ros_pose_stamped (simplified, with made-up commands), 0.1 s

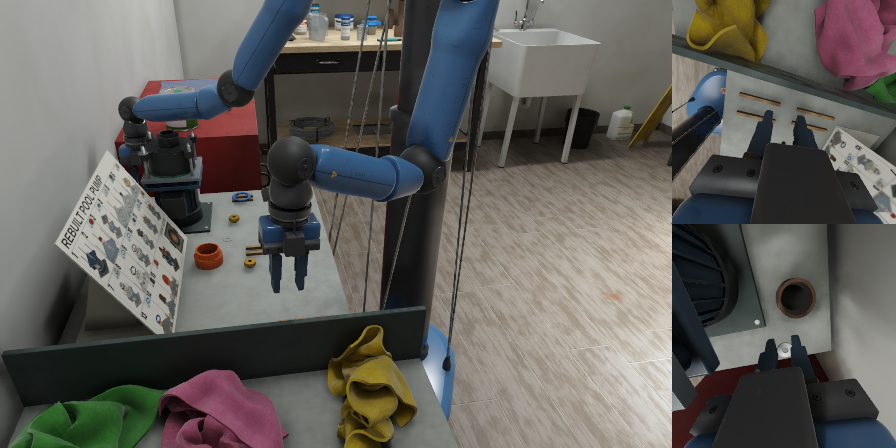R 388 -618 63, 10 8 -99, 82 -57 4, 22. L 490 174 193, 8 0 -100, 88 -47 7, 32. Base. Camera 934 732 724, -61 -61 -50, -71 70 1
right_pose: {position: {x: 0.3880, y: -0.6183, z: 0.0630}, orientation: {x: -0.885, y: -0.462, z: -0.064, w: 0.010}}
right_gripper: {position: 0.0216}
left_pose: {position: {x: 0.4905, y: 0.1738, z: 0.1927}, orientation: {x: 0.856, y: 0.516, z: 0.033, w: 0.022}}
left_gripper: {position: 0.0315}
base: {forward: 0.0000, left: 0.0000, turn_left: 0.000}

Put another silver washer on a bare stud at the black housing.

right_pose: {position: {x: 0.3931, y: -0.6127, z: 0.1178}, orientation: {x: -0.885, y: -0.459, z: -0.078, w: -0.005}}
right_gripper: {position: 0.0178}
left_pose: {position: {x: 0.4903, y: 0.1743, z: 0.1928}, orientation: {x: 0.856, y: 0.516, z: 0.033, w: 0.023}}
base: {forward: -0.0001, left: 0.0001, turn_left: 0.000}
